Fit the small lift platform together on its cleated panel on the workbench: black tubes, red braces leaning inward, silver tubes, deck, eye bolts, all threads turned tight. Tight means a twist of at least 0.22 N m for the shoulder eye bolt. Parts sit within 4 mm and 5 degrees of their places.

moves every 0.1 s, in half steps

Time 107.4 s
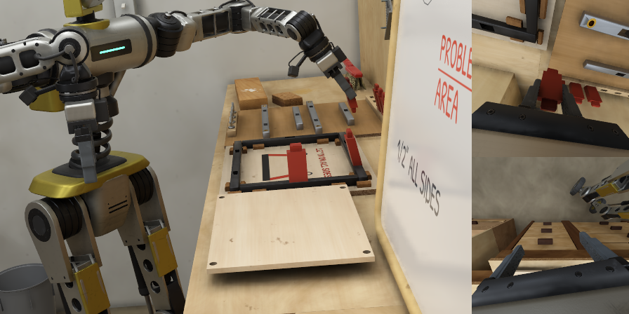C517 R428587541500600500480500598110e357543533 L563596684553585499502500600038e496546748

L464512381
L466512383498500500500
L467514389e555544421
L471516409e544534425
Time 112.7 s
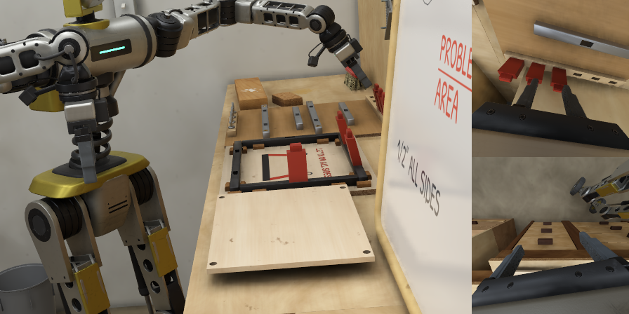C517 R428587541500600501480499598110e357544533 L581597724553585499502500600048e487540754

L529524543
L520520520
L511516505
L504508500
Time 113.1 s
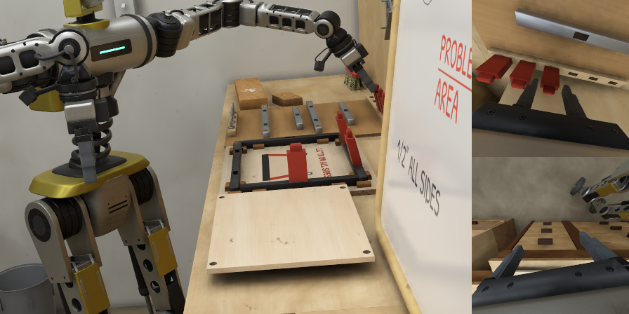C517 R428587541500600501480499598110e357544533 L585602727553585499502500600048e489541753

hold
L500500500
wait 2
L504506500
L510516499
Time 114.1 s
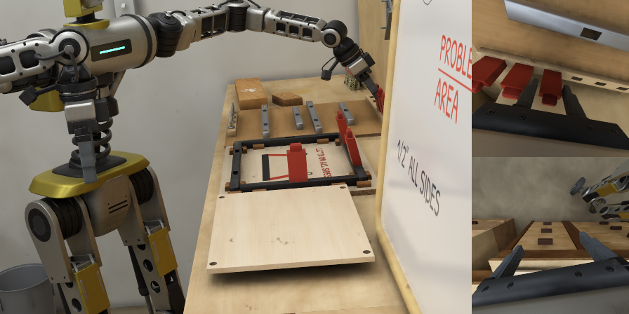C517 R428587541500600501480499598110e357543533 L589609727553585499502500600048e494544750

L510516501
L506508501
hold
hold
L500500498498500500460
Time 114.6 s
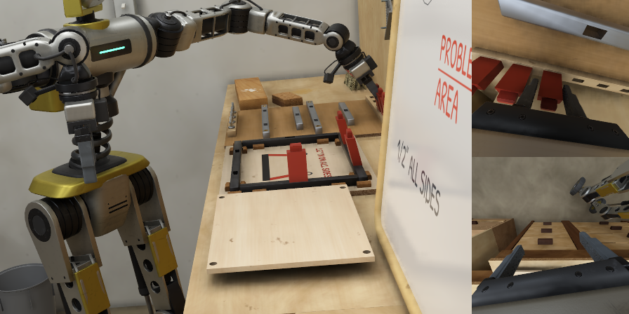C517 R428587541500600501480499598110e357543533 L591610727553585499502500600048e495546749

L500500498498500500460
L500500500500500500460
L500500500500500500490
L500500500500500500490
L500500500500500500490
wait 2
L500494500
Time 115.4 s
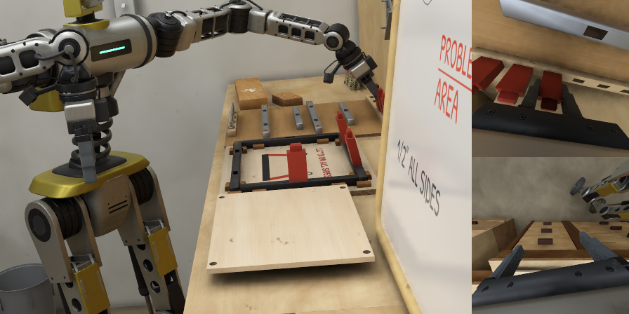C517 R428587541500600501480499598110e357543533 L591610727553585499502500600038e495546749

L500486500
L500472500
L500460500
L494448501
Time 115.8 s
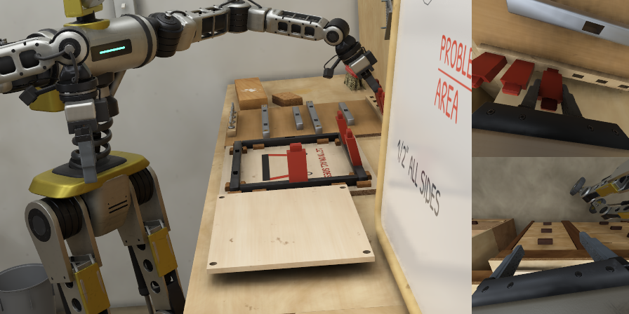C517 R428587541500600501480499598110e357544533 L590606727553585499502500600038e494545750

L486444502
L474444499500502498500
L461448492500506498500
L447458474500518500500
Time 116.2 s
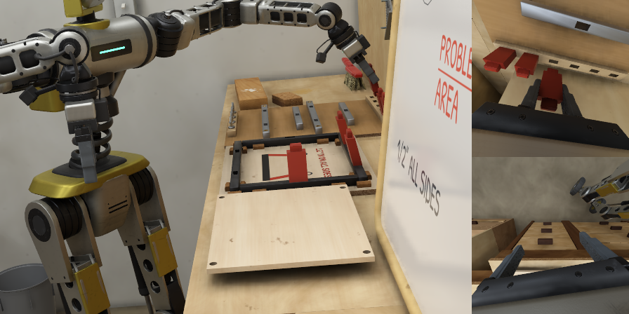C517 R428587541500600501480499598110e357543533 L585594727553585498504500600038e489541754

L436470455500530500500
L432486431500548500500e460490521
L429498411500562500500
L428504398500572500500
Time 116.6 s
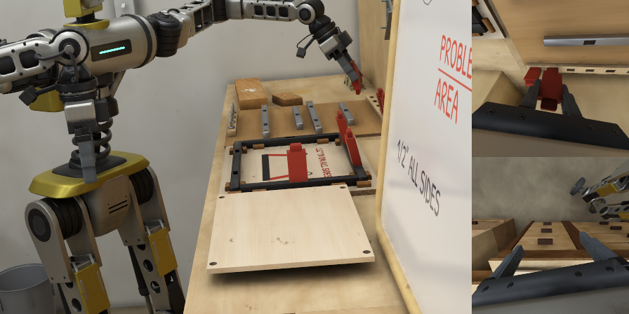C517 R428587541500600501480499598110e357544533 L573591715551585484531500595038e480538758

L423506394500576500500
L421506392500576500500
L421508392500576500500
L421508392498578500500
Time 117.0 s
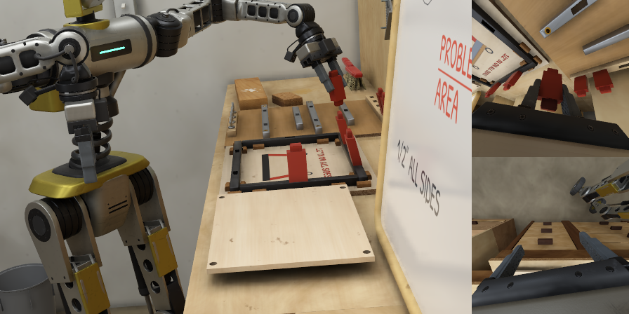C517 R428587541500600501480499598110e357544533 L554593690532585458581499559038e480538758

L419508394498578500500
L418508399500576500500
L420506398500576500500
L420506400500576500500
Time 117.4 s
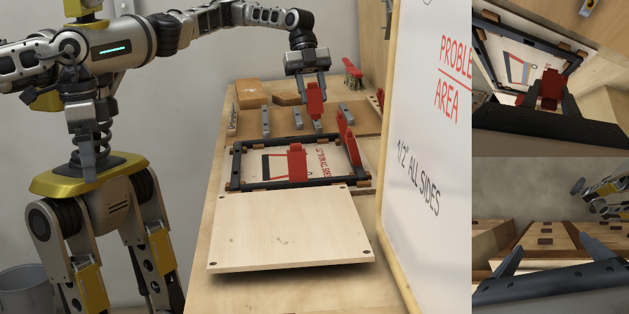C517 R428587541500600500480500598110e357544533 L537594668503585447600500505038e490543753

L418508403500576500500
L419506405498576500500
L421506406500576502500
L423506408500574500500e573538403
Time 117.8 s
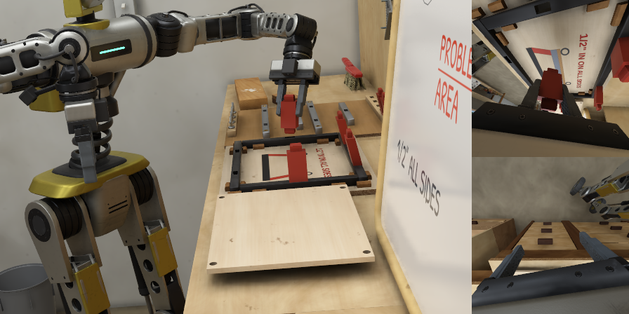C517 R428587541500600500480500598110e357544533 L519596647473585454586500450038e506552738

L423506408498574500500e568530390
L423506410498574500500e560528374
L424508412500574500500e549528364
L426508414498572500500e534524359
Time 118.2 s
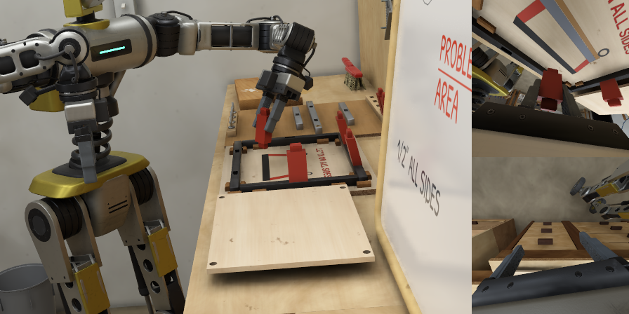C517 R428587541500600500480500598110e357543533 L503598627453585476546500411038e519558712

L430510419498568500500e520516357
L444512432498556500500e506514379
L458512448500542500500
L476512470500526500500
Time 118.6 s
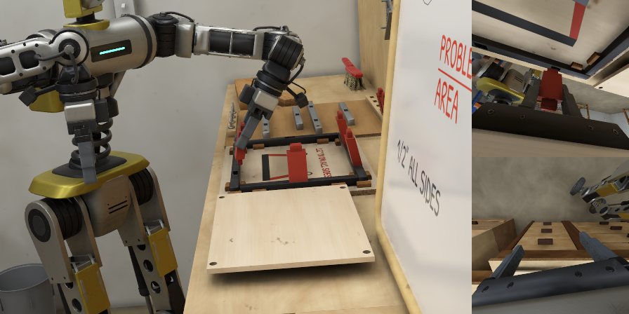C517 R428587541500600501480499598110e357544533 L490601612447585498504500400038e521562685

L488510487498512498500
L496506496498504500500
hold
hold
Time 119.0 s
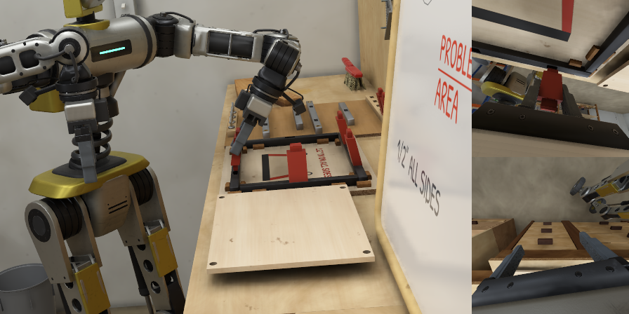C517 R428587541500600501480499598110e357544533 L488603610447585501498499400038e521563682

hold
hold
L500500500502500500500
L498502502
L498504502
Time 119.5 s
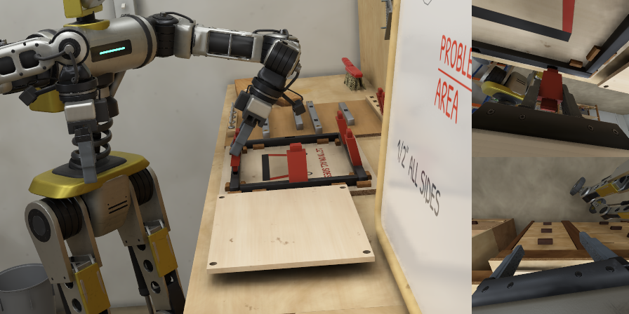C517 R428587541500600501480499598110e357544533 L488604611447585501498500400038e521563682

L498508502
L498512500
L500514500
L500516500
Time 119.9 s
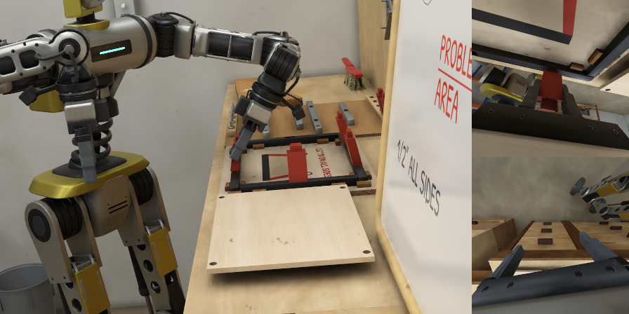C517 R428587541500600501480499598110e357544533 L488607611447585501498500400038e520564682

L500516500
L500512500
hold
hold
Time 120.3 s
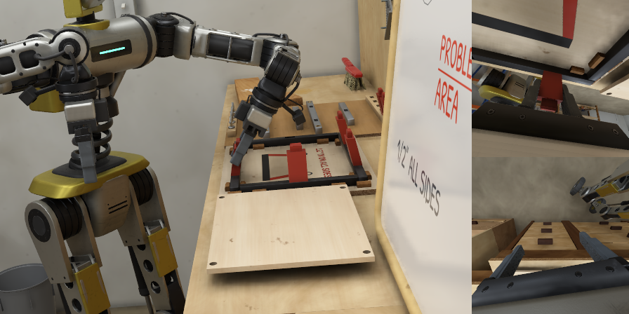C517 R428587541500600501480499598110e357544533 L488609611447585501498500400038e520565682

L500500500500500500513
hold
hold
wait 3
L502496500
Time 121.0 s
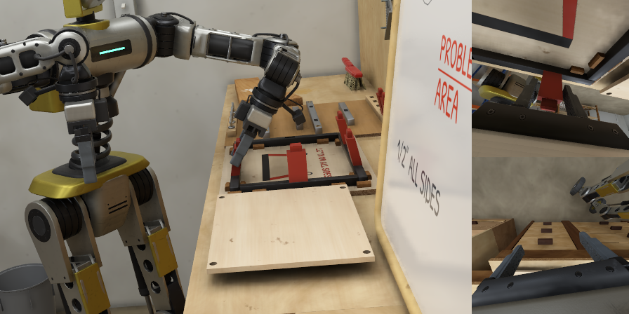C517 R428587541500600501480499598110e357544533 L488609611447585501498500400051e520565682

L504488500
L508472499
L510458501
L513446505500496500500
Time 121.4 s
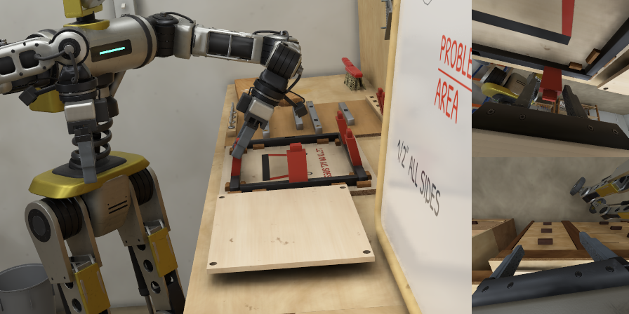C517 R428587541500600501480499598110e357544533 L490603611447585501498500400051e520563682

L515442510500490500500
L525450523500476500500e509470543
L539462540500460500500
L555480556500444500500
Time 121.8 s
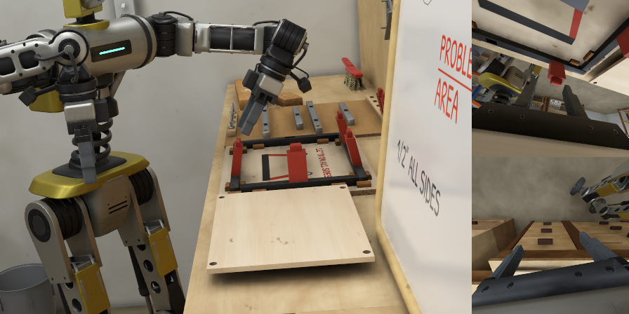C517 R428587541500600501480499598110e357544533 L495593616448585492516500401051e522558692

L566494569500432500500
L573502574500426500500
L575504576500424500500
L577506578500424500500
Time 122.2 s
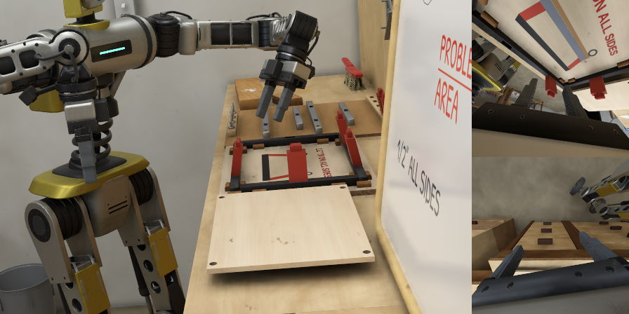C517 R428587541500600501480499598110e357544533 L510592631460585466565500424051e517556720

L580504579500424500500
L580504581500424500500
L580504583500424500497
L582504583500424500500
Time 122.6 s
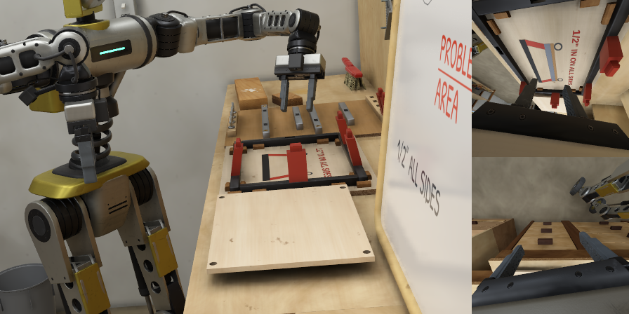C517 R428587541500600501480499598110e357544533 L526593647482585450594500465051e503550741

L582504585500424500500
L580506587502424500500
L580506587502424500500
L581504589500422500500
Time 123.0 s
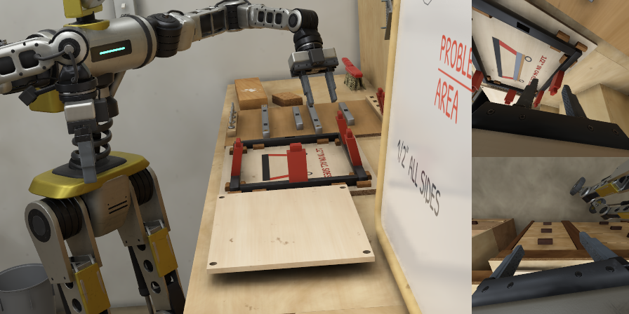C517 R428587541500600501480499598110e357544533 L545594668515585449596500529048e492544752

L581504591500422500500e472490519
L579504594500424500500
L579504594500424500500
L577506594500422500500
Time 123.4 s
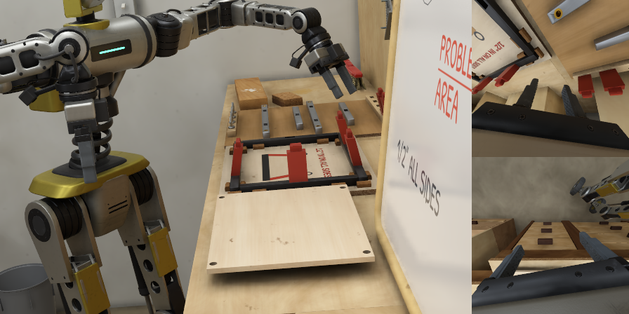C517 R428587541500600501480499598110e357544533 L563595688540585466564500577048e487542755

L575504592500422500500
L570508587502430500500
L565514577502438500500
L553520558500452500500
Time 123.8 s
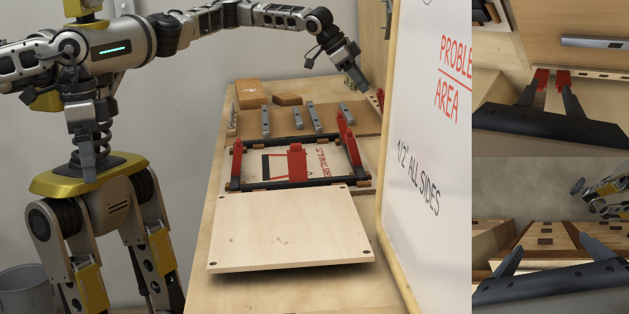C517 R428587541500600501480499598110e357544533 L578597707552585491517500599048e491543752

L540520536500468500500
L524518517500484500500
L513516505
L506510501
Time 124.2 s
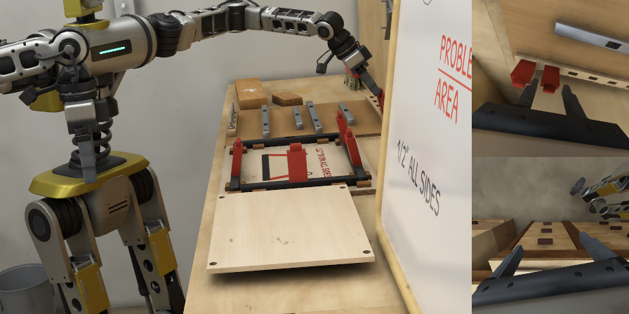C517 R428587541500600501480499598110e357544533 L585601712553585499502500600048e494545750

L502502500
hold
hold
L504506500
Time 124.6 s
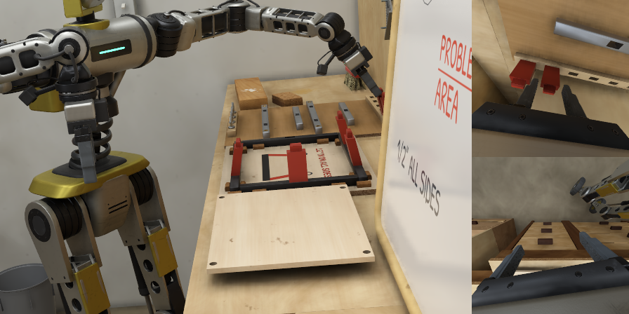C517 R428587541500600501480499598110e357544533 L585601712553585499502500600048e494545750

L510516499
L514526498
L518530498
L518528500502500498500
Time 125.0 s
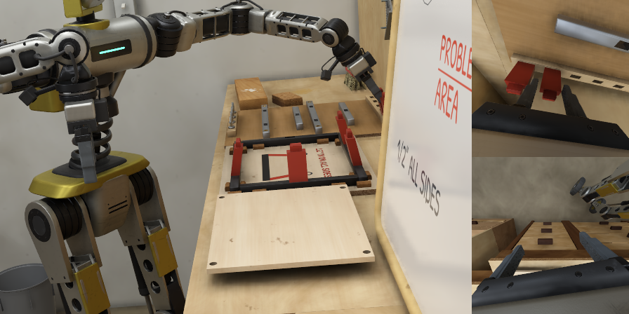C517 R428587541500600501480499598110e357544533 L588606712553585499502500600048e497547748

L514524500
L510516501500500500500
L506510499
hold
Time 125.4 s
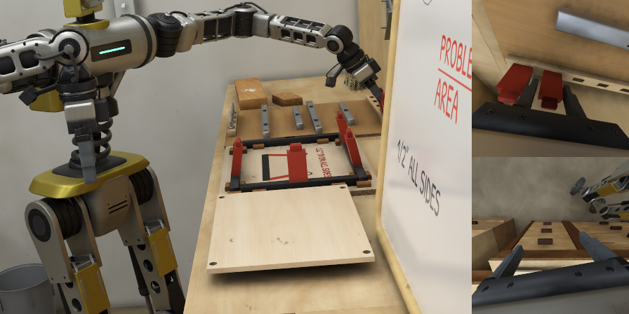C517 R428587541500600501480499598110e357544533 L590610712553585499502500600048e499549746

hold
L500498500500500500460
L500500500500500500460
L500500500500500500460
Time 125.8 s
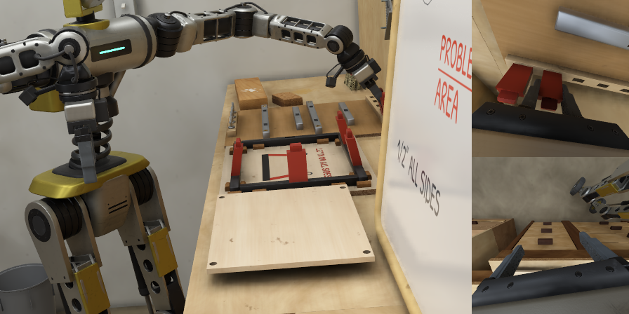C517 R428587541500600501480499598110e357544533 L590610712553585499502500600038e499549746

L500500500500500500490
L500500500500500500490
L500500500500500500490
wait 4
L500494500
L500486500
L500472500
L498460498
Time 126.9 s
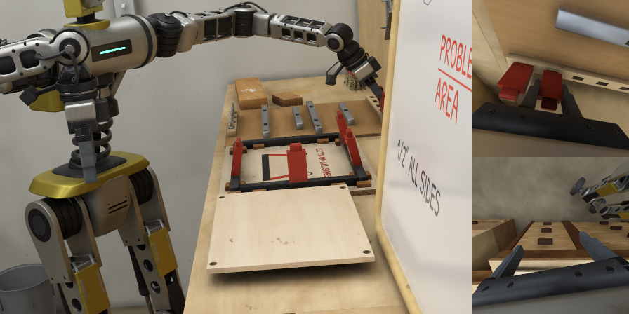C517 R428587541500600501480499598110e357544533 L590608712553585499502500600038e498548746

L492452499
L486452500
L471458497500504498500
L455468493500510500500
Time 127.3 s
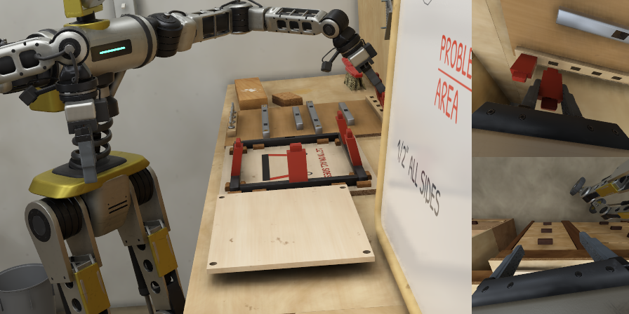C517 R428587541500600501480499598110e357544533 L587599712553585499503500600038e495546749

L440480483500524500500
L432490472500538500500e453480532
L427498458500554500500e455484527
L428500448500566500500e458484523
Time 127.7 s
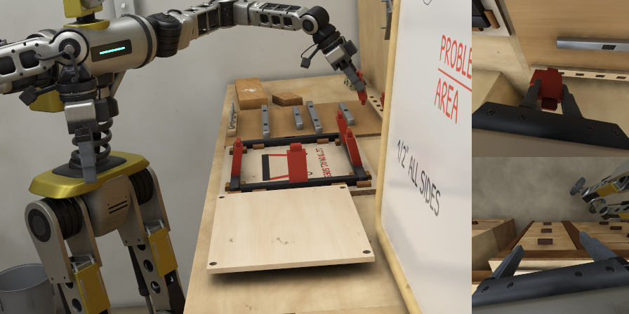C517 R428587541500600501480499598110e357544533 L573596706551585485530499595038e486541755

L427502444500572500500e470492516
L425502442500574502500
L425500442498576500500
L423502444500576500500
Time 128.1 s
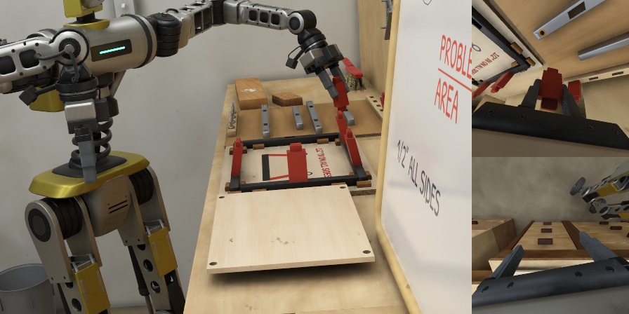C517 R428587541500600501480499598110e357544533 L556597694535585460575500566038e480540758

L423502446500574500500
L423502444500574500500
L421502447500576500500
L422502449500576500500
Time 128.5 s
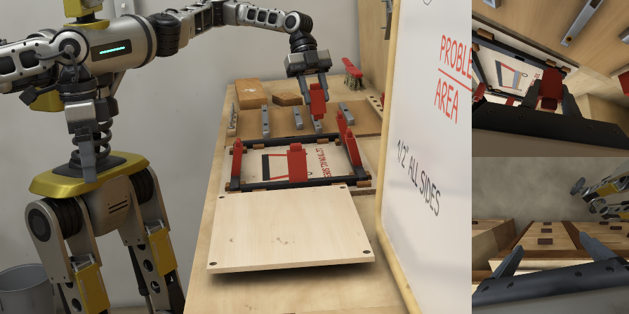C517 R428587541500600501480499598110e357544533 L540598682509585448599499516038e481541758

L422502453498574500500
L422502453498574502500
L422502455500574500500
L424502454500574500500
